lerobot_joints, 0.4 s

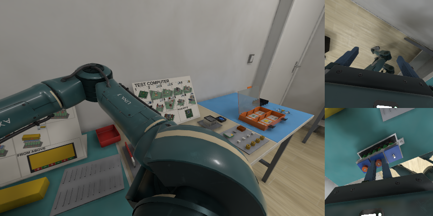R joints 112 28 -105 110 -73 80 136, 394 -72 103, 0 0 -100, -85 -53 0, 17. L joints 82 135 -65 135 -72 100 -118, 141 469 141, 0 0 -100, 87 -50 0, 110. Torso joints 281. Base. Head -74 26. Camera 54 -89 440, 24 -87 -44, -96 -27 0
{"right_j1.pos": 111.8, "right_j2.pos": 28.2, "right_j3.pos": -104.5, "right_j4.pos": 110.0, "right_j5.pos": -73.0, "right_j6.pos": 80.1, "right_j7.pos": 135.8, "right_grip.pos": 15, "left_j1.pos": 82.4, "left_j2.pos": 135.0, "left_j3.pos": -65.2, "left_j4.pos": 134.6, "left_j5.pos": -72.4, "left_j6.pos": 100.0, "left_j7.pos": -117.7, "left_grip.pos": 100, "t1.pos": 280.9, "forward.pos": 0.0, "left.pos": 0.0, "turn_left.pos": 0.0, "pan.pos": -74.5, "tilt.pos": 25.9}

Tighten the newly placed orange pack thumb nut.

{"right_j1.pos": 114.0, "right_j2.pos": 27.6, "right_j3.pos": -107.1, "right_j4.pos": 110.1, "right_j5.pos": -71.6, "right_j6.pos": 78.0, "right_j7.pos": 165.5, "right_grip.pos": 10, "left_j1.pos": 82.5, "left_j2.pos": 135.0, "left_j3.pos": -65.2, "left_j4.pos": 134.6, "left_j5.pos": -72.4, "left_j6.pos": 100.0, "left_j7.pos": -117.7, "left_grip.pos": 100, "t1.pos": 281.0, "forward.pos": -0.1, "left.pos": -0.1, "turn_left.pos": 0.0, "pan.pos": -74.4, "tilt.pos": 25.9}
